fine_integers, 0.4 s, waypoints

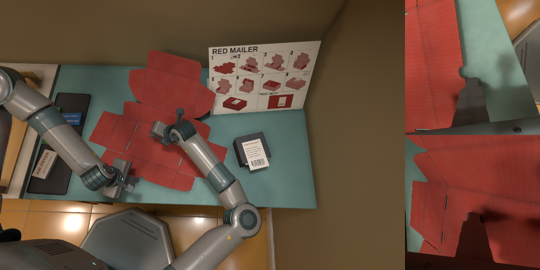R 613 25 817, -2 63 -78, 12 -77 -63, 0. L 416 -6 815, 18 -9 -98, -97 -16 -16, 0. Base. Camera 394 -320 1759, 31 15 -94, 44 -90 0
61301,2493,81687,-24545,-1562,-225,0,41564,-592,81497,-23397,20020,-3023,0,0,0,0

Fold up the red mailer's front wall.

60959,2475,80805,-24697,-1582,-23,0,45274,-74,85468,-22195,18700,-5111,49,-1,-3,-2
